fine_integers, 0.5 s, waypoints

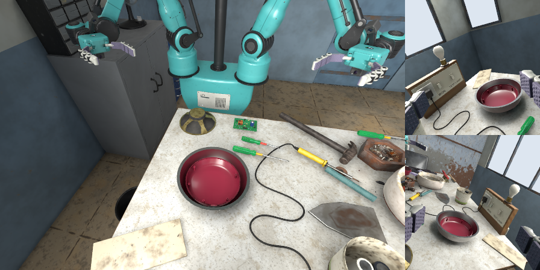R 421 -261 320, 47 88 -7, 88 -46 13, 116. L 404 381 320, 70 -71 -7, -71 -69 -10, 116. Camera 943 145 579, -67 -17 -72, -22 97 -2
42070,-26091,31970,-15897,-11007,-16041,11600,40394,38059,32014,18154,-8702,17652,11599

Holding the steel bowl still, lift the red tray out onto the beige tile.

42067,-26010,27121,-15889,-11007,-16052,11600,40411,38141,27139,18145,-8708,17660,11600
